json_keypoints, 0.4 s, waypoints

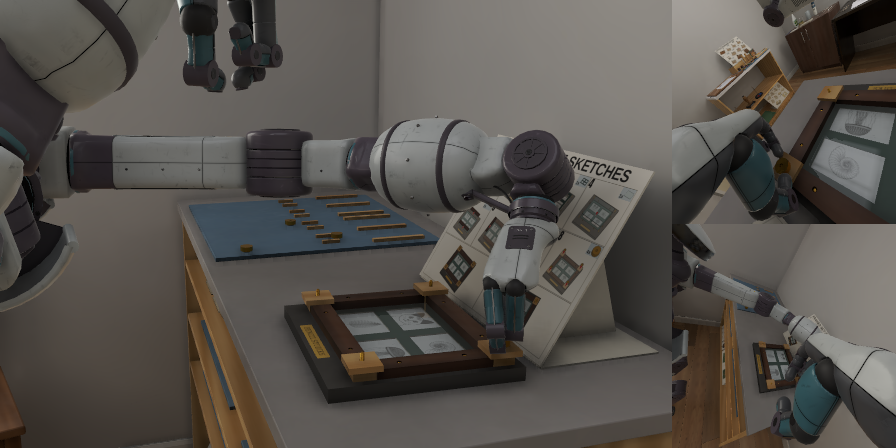R 342 -444 384, 0 0 -100, 71 71 0, 16, tips 24 32 133, 26 84 135, 8 55 93. L 716 -373 42, -1 -1 -100, 67 74 -2, 17, tips 25 -31 133, 26 -83 136, 9 -54 82. Base. Camera 167 -1109 427, 38 90 -24, 92 -39 0
{"right": {"points": [342.3, -444.5, 503.7, 329.4, -457.0, 383.7, 355.0, -431.4, 383.7], "thumb": [24.1, 32.4, 132.8], "index": [25.6, 83.5, 134.7], "middle": [8.5, 54.6, 92.8]}, "left": {"points": [717.4, -370.9, 162.3, 728.4, -358.8, 41.9, 703.3, -386.6, 42.7], "thumb": [24.7, -31.0, 132.5], "index": [25.6, -83.3, 135.5], "middle": [8.9, -54.3, 81.6]}, "base": [0.0, 0.0, 0.000]}

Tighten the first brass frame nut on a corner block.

{"right": {"points": [343.2, -444.4, 504.4, 330.6, -456.7, 384.3, 355.6, -431.6, 384.4], "thumb": [24.1, 32.2, 132.8], "index": [25.4, 83.6, 134.8]}, "left": {"points": [717.1, -370.8, 164.3, 725.8, -357.2, 44.0, 706.0, -388.2, 44.7], "thumb": [24.3, -31.6, 133.6], "index": [25.1, -85.0, 135.4], "middle": [8.9, -53.9, 91.5]}, "base": [-0.1, 0.0, 0.000]}
